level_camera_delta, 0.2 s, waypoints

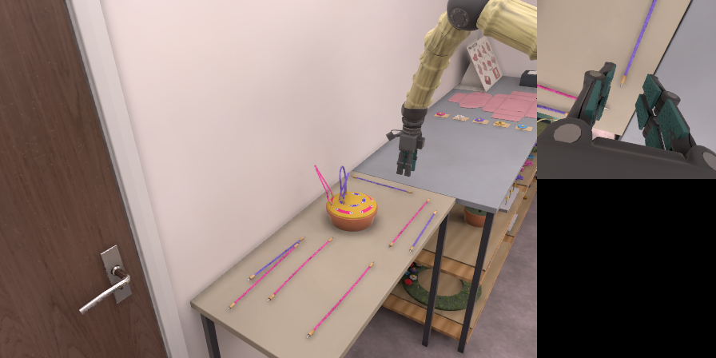R 467 743 1385, -4 100 1, 57 1 82, 39. Base. Camera 847, -4 48 88, 100 8 0

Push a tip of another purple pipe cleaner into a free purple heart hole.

R500531501501505499500
